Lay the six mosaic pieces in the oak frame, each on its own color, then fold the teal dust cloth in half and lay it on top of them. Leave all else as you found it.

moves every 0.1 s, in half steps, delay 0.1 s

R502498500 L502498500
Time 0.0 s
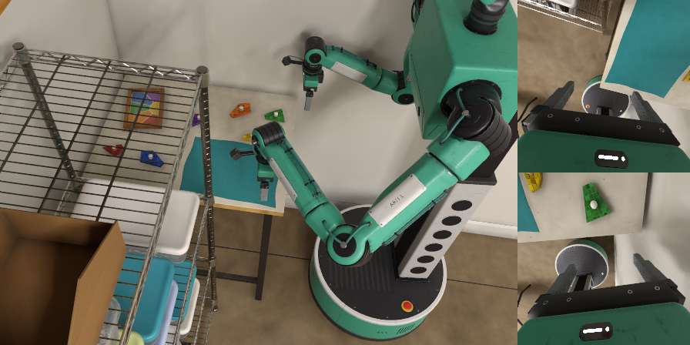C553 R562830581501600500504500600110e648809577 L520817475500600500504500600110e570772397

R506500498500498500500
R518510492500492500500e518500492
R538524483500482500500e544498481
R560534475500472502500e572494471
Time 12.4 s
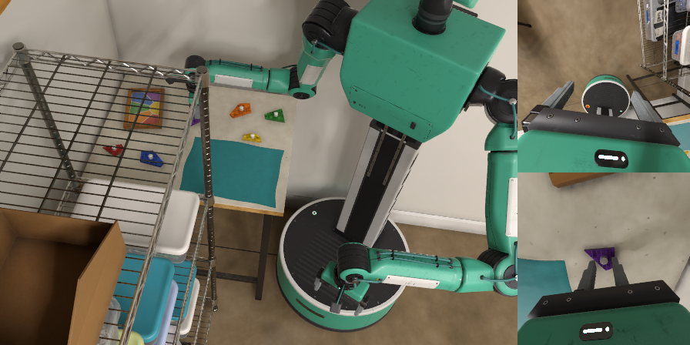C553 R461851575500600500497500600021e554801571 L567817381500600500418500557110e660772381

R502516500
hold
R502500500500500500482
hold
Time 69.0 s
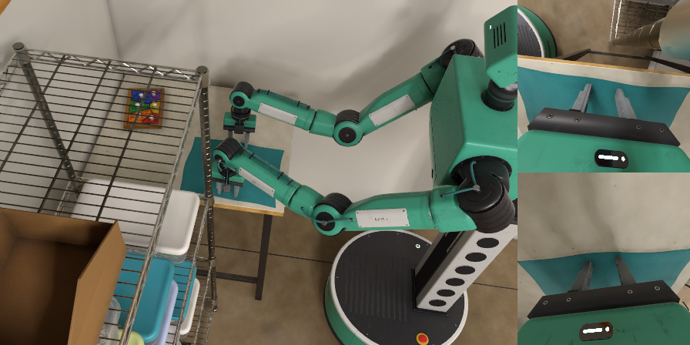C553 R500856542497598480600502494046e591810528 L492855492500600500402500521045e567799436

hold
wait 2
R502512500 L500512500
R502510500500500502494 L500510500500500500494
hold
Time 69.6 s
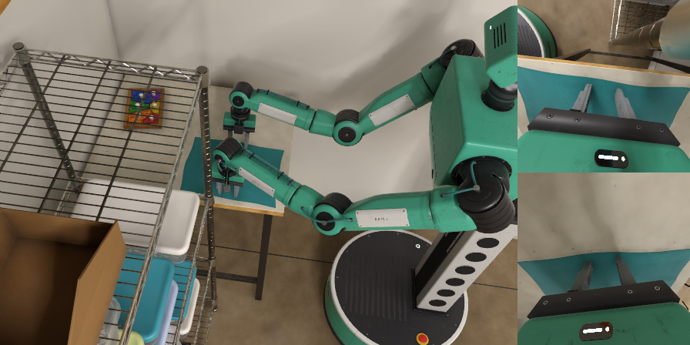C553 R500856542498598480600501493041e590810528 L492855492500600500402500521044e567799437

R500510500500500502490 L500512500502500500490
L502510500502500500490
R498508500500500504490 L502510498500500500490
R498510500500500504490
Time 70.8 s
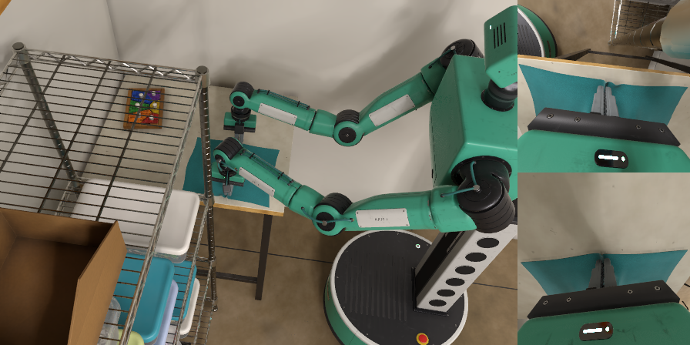C553 R500856542498598480600501493003e591810528 L492855492500600500402500521003e568800436

R498504500 L500506498
R500496500 L500498498
R500486500 L500486498
R502468500 L500468498
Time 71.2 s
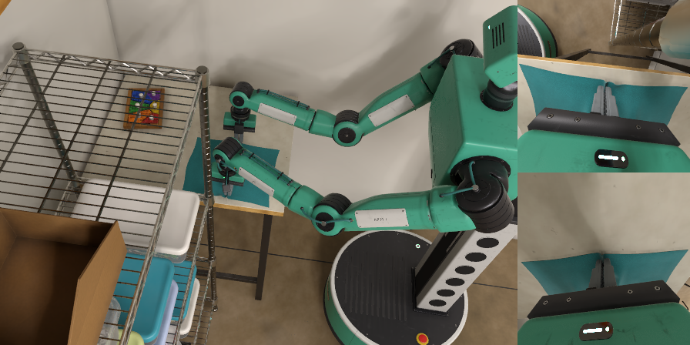C553 R500856542497598480600501493003e591810527 L492854492500600500402500521003e568800436

R504452498 L504454498
R504456498 L504456498e488486494
R502470498 L502470498
R502484500 L500484498
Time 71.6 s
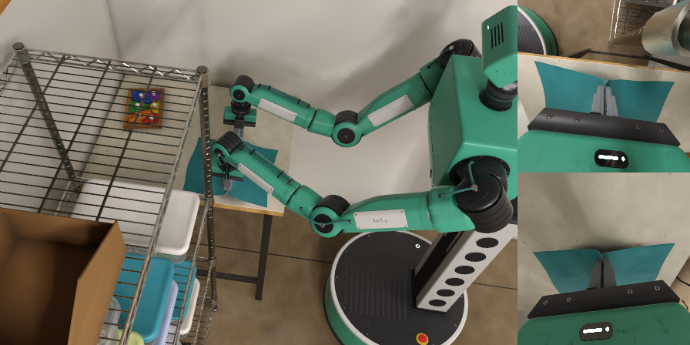C553 R500848542497598480600502493003e590809527 L492846492500600500402500521003e566799434

hold
hold
L504498500
hold
hold
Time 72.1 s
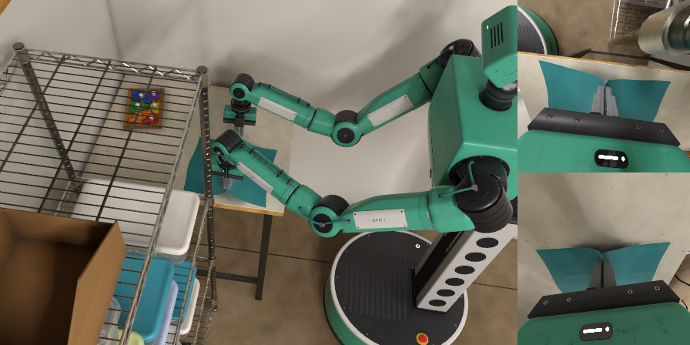C553 R500847542497598480600502493003e590809527 L492846492500600500402500521003e566799434

hold
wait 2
R500486502504500508500 L502486502504498508500
R496468506506502518500 L498470506506498518500
R492442510512504532500 L492442510512496532500
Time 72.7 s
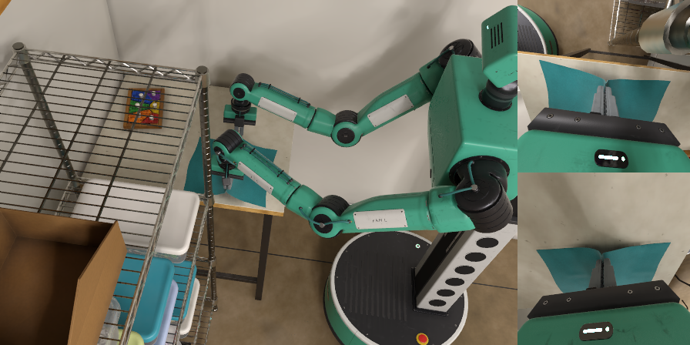C553 R500846543495598481600503493003e590810526 L492845492498600501402498520003e567799434

R488418516519504544500 L486416516519494544500
R484400520523504552500e534532491 L484400518521494552500
R484392520521504554500e534532515 L484392520523494554500
R486394518519504548500e526524524 L484394520521494548500
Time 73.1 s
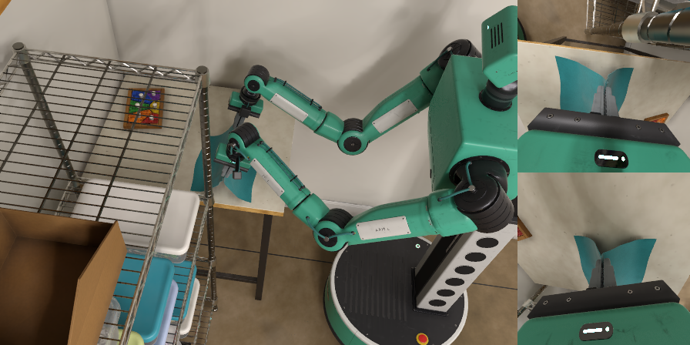C553 R497831546467594493594533493003e596816523 L489830495470595512406468515003e570807427

R488402516515504540500e514514514 L488402516519494538500
R492428510510504528500e506506504 L492428510512496528500
R496454506506502518500 L496454506508498518500
R500478502504500510500 L498478504
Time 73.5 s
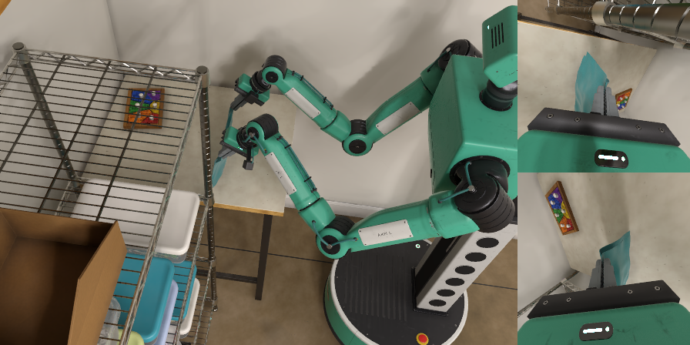C553 R494811549440580504580560496003e601819526 L486810498443579522419441505003e572809423

L500490502
L502496500500500502500
hold
hold
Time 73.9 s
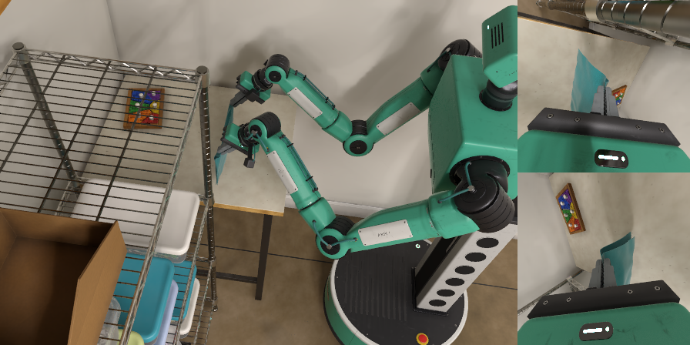C553 R494809549438578505578562497003e601820525 L486808499441578522421439504003e572809423

hold
hold
hold
B501499499
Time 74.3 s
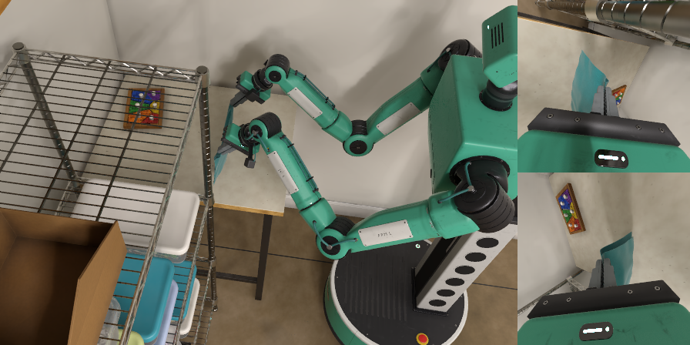C553 R494809549438578505578562497003e601820525 L486808499441578522421439504003e572809423

B507496498
B516492497
B527487496
B535482495
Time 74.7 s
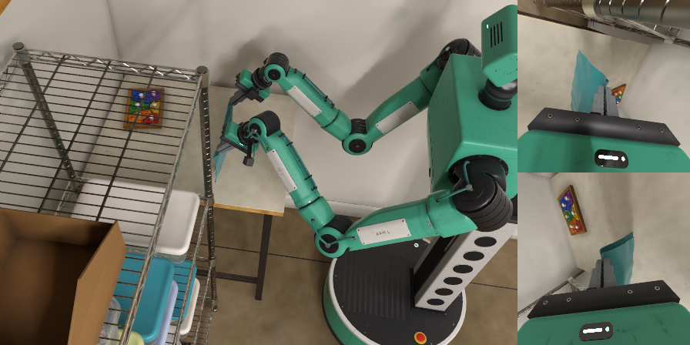C553 R493809551438578505578562496003e599820528 L484807501441578523421439505003e569809426

B543478493
R502498504 B548475492
B553473491
B555471491
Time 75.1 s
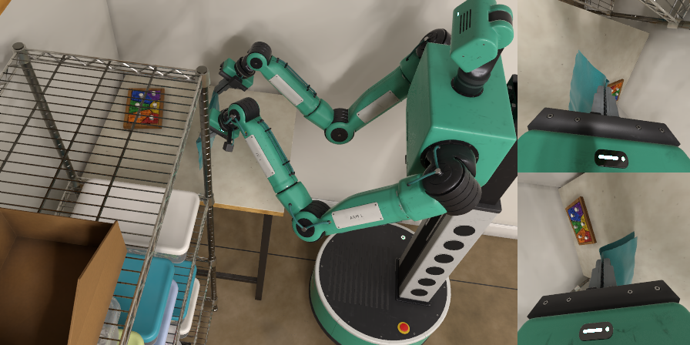C553 R476809569438578507578562494003e580820545 L467808519442578524421439506003e548809443

B555471490
B553472491
B550474491
B544477492
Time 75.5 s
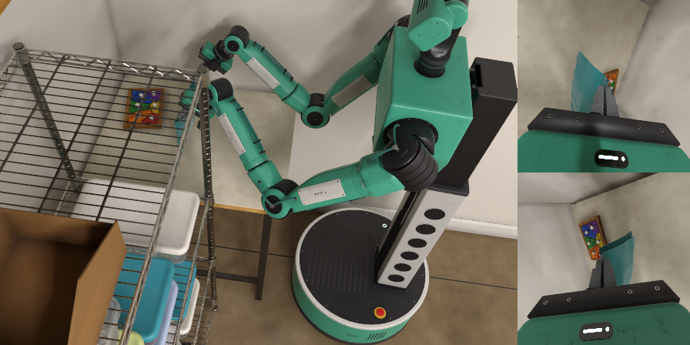C553 R458809590439578508578562492003e562820562 L448808540443578525421439509003e527809461

B536481494
B529486495
B519490497
B509495498
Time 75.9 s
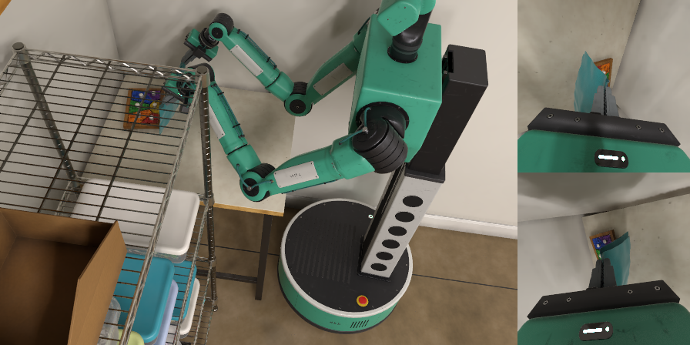C553 R447810603439578509578562491003e552820572 L436808553443578526421439510003e516809472

hold
hold
hold
hold
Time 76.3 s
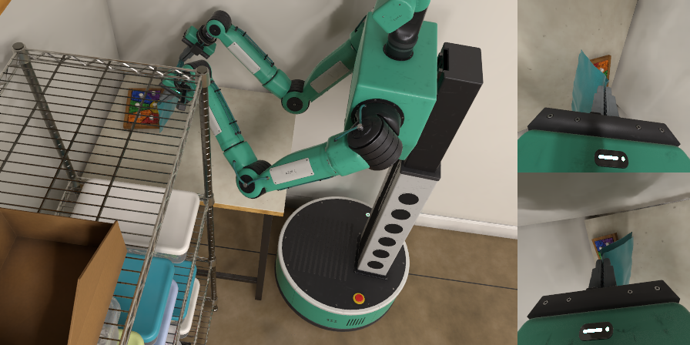C553 R447809604439578509578562491003e552820572 L436807554443578526421439510003e515809472

hold
hold
hold
hold
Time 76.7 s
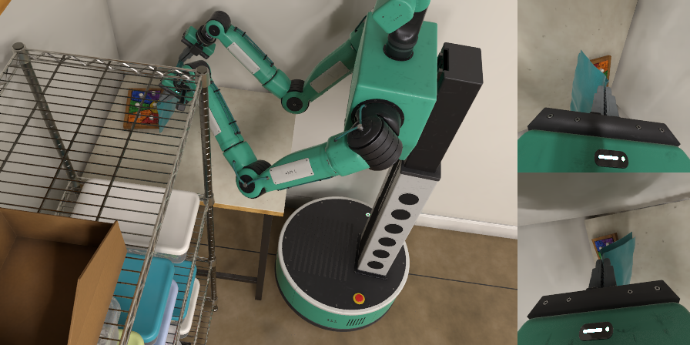C553 R447809604439578509578562491003e552820572 L435808554443578526421439510003e515809472

R502498498
hold
R502498500
hold
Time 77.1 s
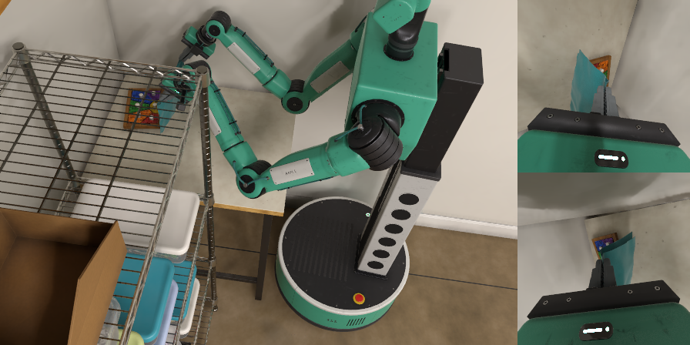C553 R447809604439578509578562491003e552820572 L435808554443578526421439510003e515809472

hold
R488496500502498502500 L492496500502498502500
R470496502504498506500 L476496502502496506500
R438496505508496512500 L452496505504494512500
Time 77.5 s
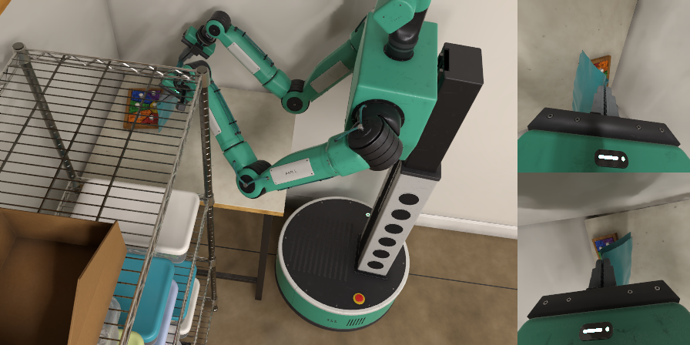C553 R446809604438578509578562491003e551819573 L434808554443577527422439509003e515809472

R414496507510494516500 L434496505508492516500
R396492510512492518500 L420494505510488518500
R390492510514492520500 L414494507512488520500e482474516
R386492510516492522500 L412492507512488522500e480470516
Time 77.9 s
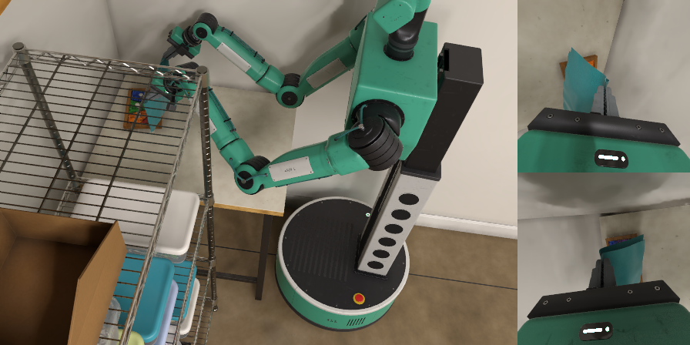C553 R429809606431571512572570499003e545814576 L422807555434570526427431502003e513806475

R386492510516492522500 L412492505512488522500e480468520
R388490510516492522500 L412492507512490522500e480464528
R390490510516492522500 L414492507512490522500e480458532
R392490510516492520500 L418490507512490522500e481454534
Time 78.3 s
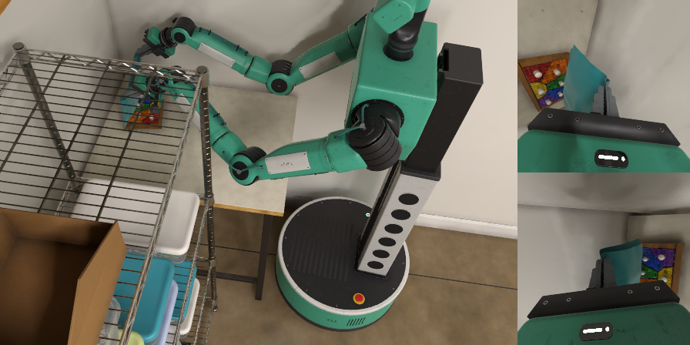C553 R402808608420558515560579512003e533799582 L400806558421556526440421489003e508798481

R402490509516494518500 L426492505512492520500e481450536
R430490507512496514500 L446494503510494514500
R458492503508498510500 L468494500506496510500
R484494500 L488494498
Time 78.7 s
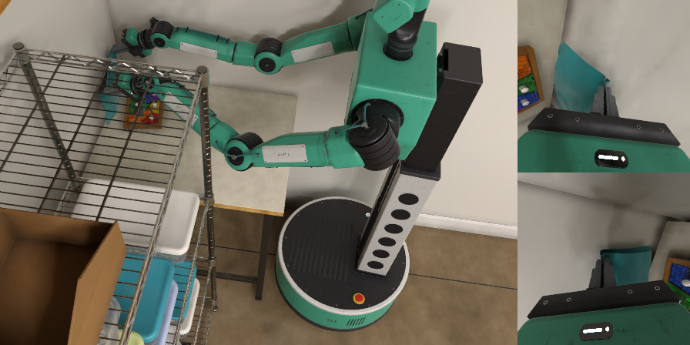C553 R384807610414548517551583521003e525784586 L387806559415546525449416480003e506791485

R500494498 L498496496502500502500
hold
hold
hold
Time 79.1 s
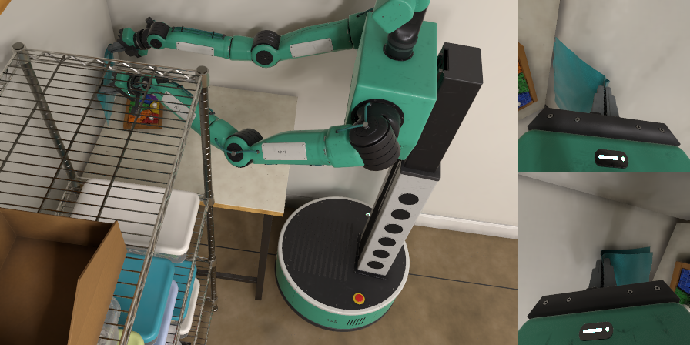C553 R382807610413546517549584523003e523779587 L385805560414543525451415479003e505790486

hold
hold
hold
hold
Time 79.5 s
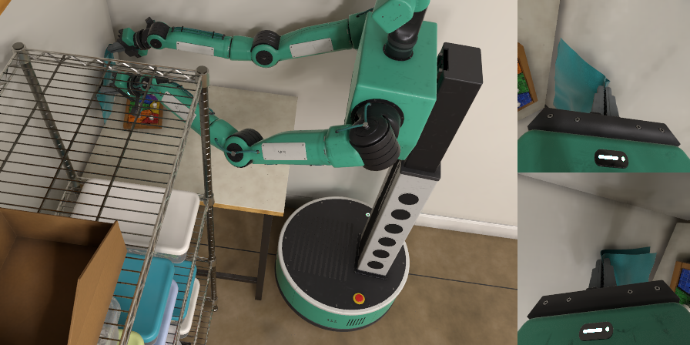C553 R382807610413546517549584523003e523779587 L385806560414543525451415479003e505790486

hold
hold
hold
hold
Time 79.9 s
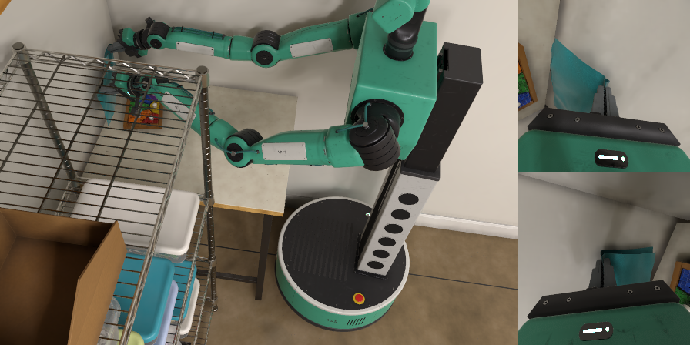C553 R382807610413546517549584523003e523779587 L385806560414543525451415479003e505790486

hold
hold
hold
hold
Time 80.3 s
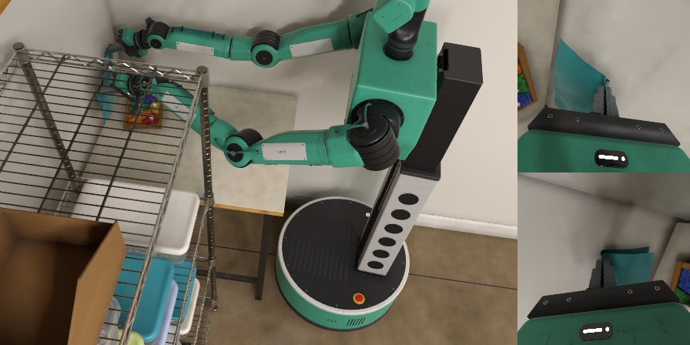C553 R382807610413546517549584523003e523779587 L385806559414543525451415479003e505790486

hold
hold
hold
hold
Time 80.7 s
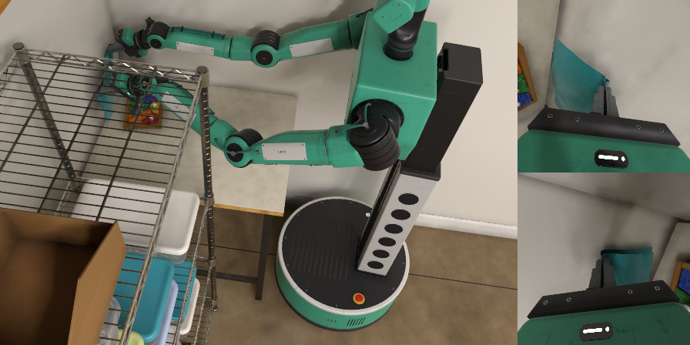C553 R382807610413546517549584523003e523779587 L385806559414543525451415479003e505790486

hold
hold
hold
hold
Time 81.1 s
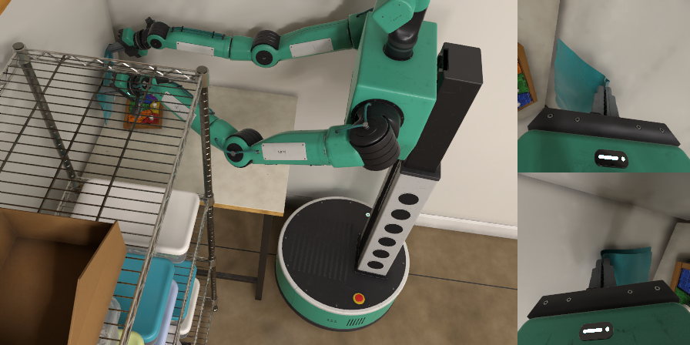C553 R382807610413546517549584523003e523779587 L385806559414543525451415479003e505790486

hold
hold
hold
hold
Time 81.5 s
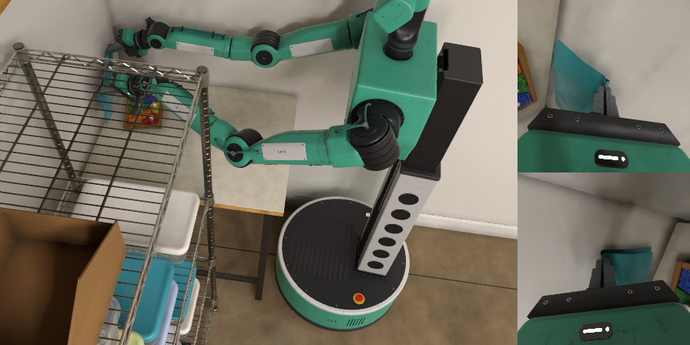C553 R382807610413546517549584523003e523779587 L385806560414543525451415479003e505790486

hold
hold
hold
hold
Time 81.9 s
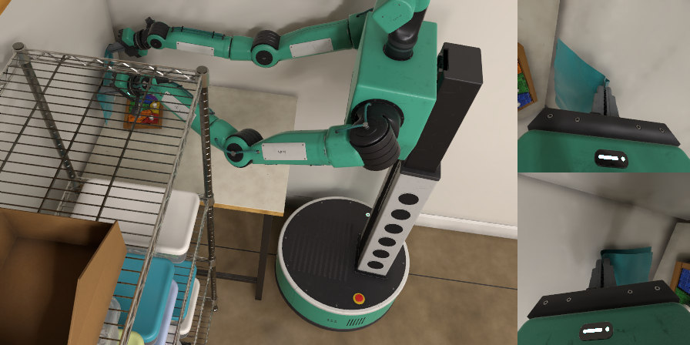C553 R382807610413546517549584523003e523779587 L385806560414543525451415479003e505790486

R512504500 L510504496
R520514500 L518514496
R526526500 L522526498
R524530500 L522532498
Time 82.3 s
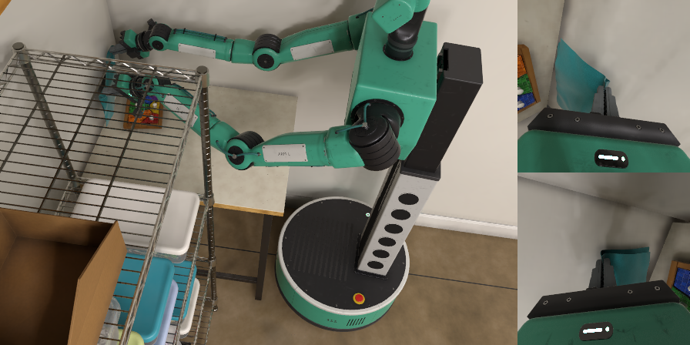C553 R384810610413546517549584523003e525785586 L387809559414544525451415479003e507793485

R520544502500500500500 L518544498
R518554502500500498500 L518554498500500498500
R532556502500502492500 L532556500500500492500
R552554501500502488500 L550554501500502488500e518530490
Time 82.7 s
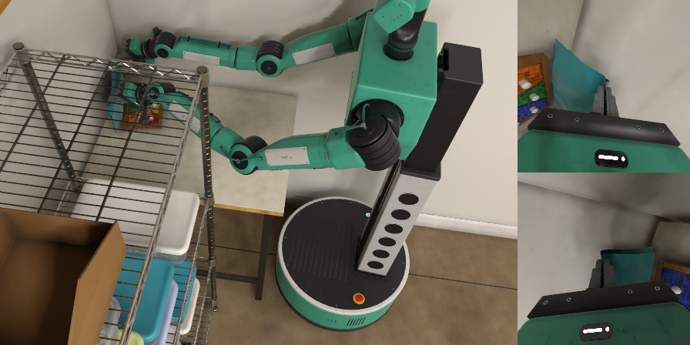C553 R387819611414547517550583523003e527789586 L390818559414545525450416479003e510797485

R564548503500502486500 L562548501500502486500e522536484
R568548503502502484500 L566548499500502484500e524538486
R568548505502504482500 L568548501500502482500e528538490
R570550505502504482500 L568550503500504482500e528534490
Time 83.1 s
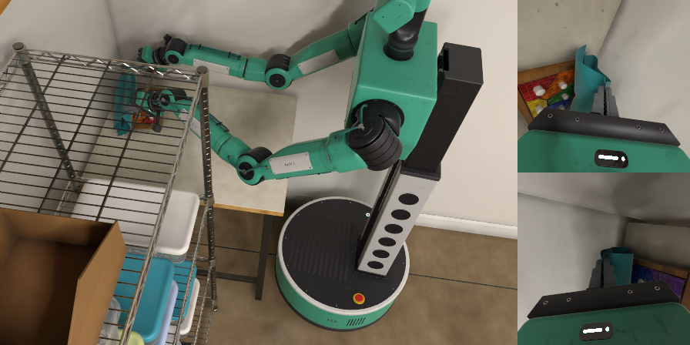C553 R402832611420558518561576522003e537805584 L404830560421555527440423480003e516807481

R568548505500502482500 L568548503500504482500e528532490
R568548503500502482500 L568548501500502482500e528530492
R568548505502504482500 L570546501500502482500e528530494
R566546505502504482500 L566544501500502482500e528526494
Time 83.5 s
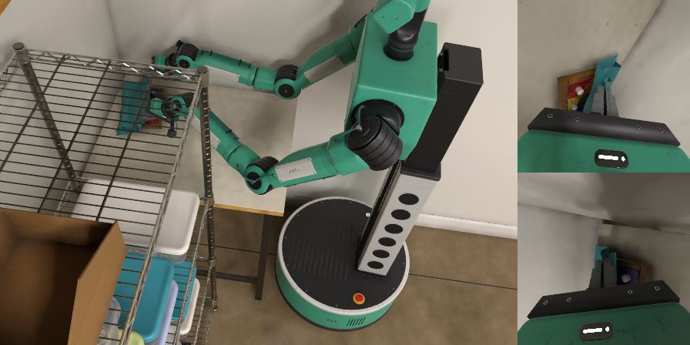C553 R416842612428567520570568521003e546814582 L418840561429565528430431481003e523815478

R554538503502502486500 L554536501500502486500e522520496
R540526503500502490500 L538526501502502490500
R522512502500502494500 L520512500
L508504498500500498500
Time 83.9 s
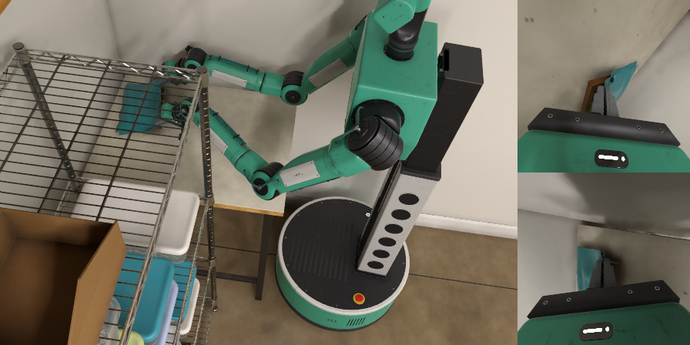C553 R424848612434572520575563520003e551819582 L426846561434569530425437482003e527819477

hold
R500498500
hold
hold
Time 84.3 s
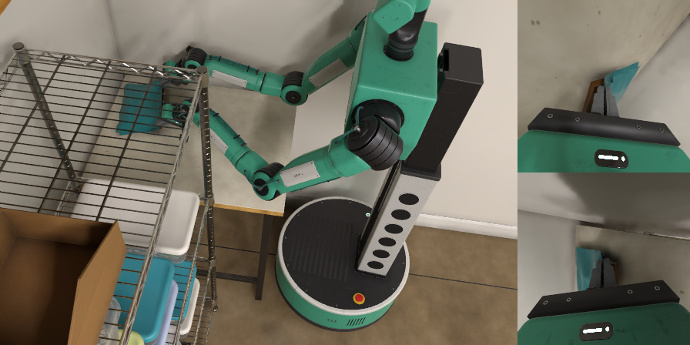C553 R424848612434573521575563520003e551819582 L426847561435570529425437482003e527819477

R502496500500500500519 L502496498500500500520
hold
hold
R502498498
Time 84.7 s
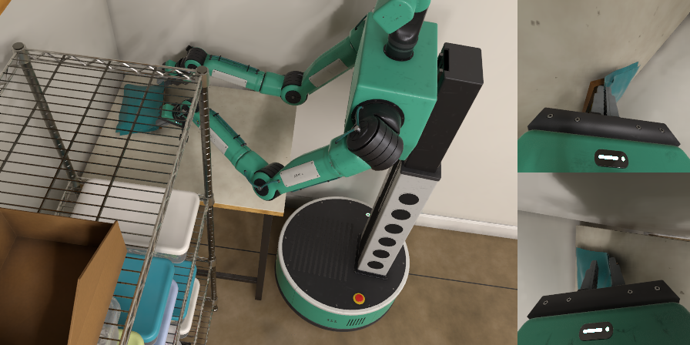C553 R424848613434573520575562520022e551819582 L426846561435570529425437482003e527819477

hold
hold
R504496498502500500503
R510490496 L510490496
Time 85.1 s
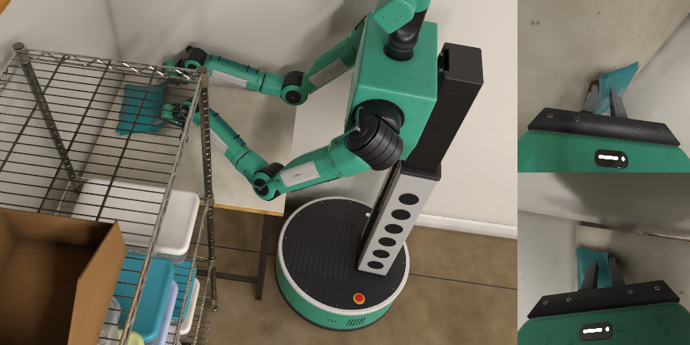C553 R424848612434573521576562520023e551819582 L426846561435570529425437482023e527819477

R518478494500500500508 L518478492500500500508
R528456488 L528458484
R534436479500500500506e514510494 L534438475500500500506
R534420471 L534420469e500506474
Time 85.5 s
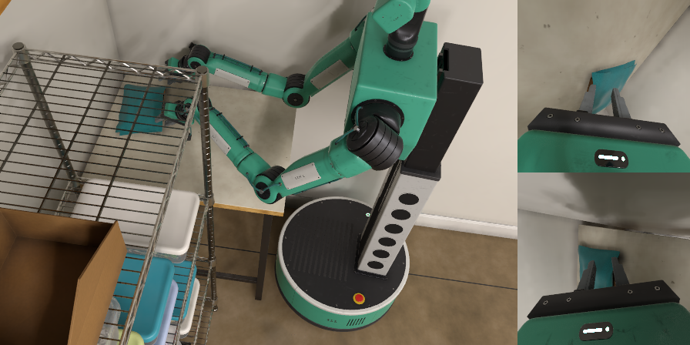C553 R429840610434573521575562520037e554821580 L431839558435570529425437482037e529821474

R532410470500500500506 L530410468500500500506e492498476
R528412470 L526412468e488496480
R524420474 L524420470e488494486
R520440482 L518440478e490494492
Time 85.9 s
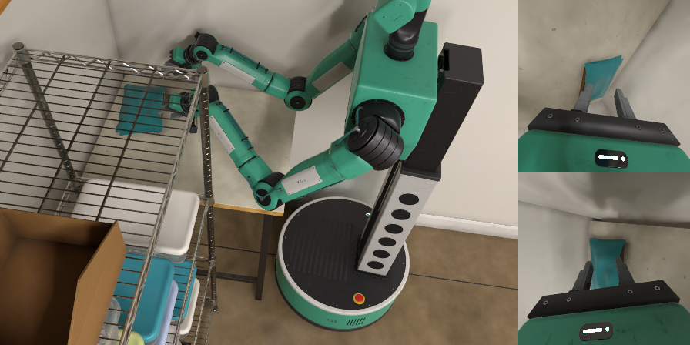C553 R434823604434573521575562520043e554821577 L437822551435570530425437482043e528821469

R512460488 L512460488e492494498
R506482494 L506482494
hold
hold
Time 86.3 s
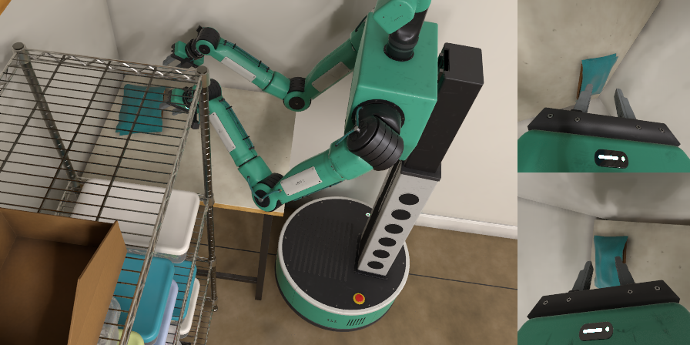C553 R436818603435573521576562520043e553821576 L438817550435570530424437482043e527821469

hold
hold
hold
R502496498
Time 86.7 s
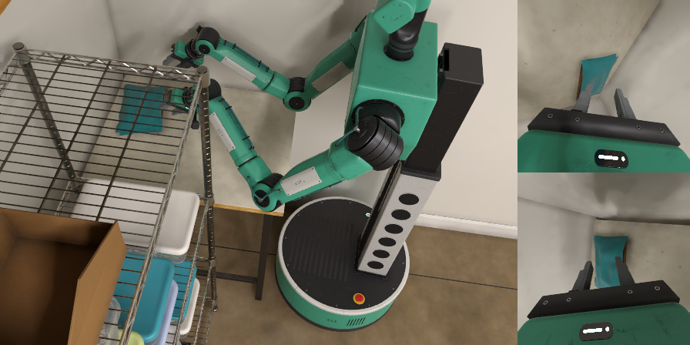C553 R436818603434573521576562520043e553821576 L438817550435570529424437482043e527821469

hold
hold
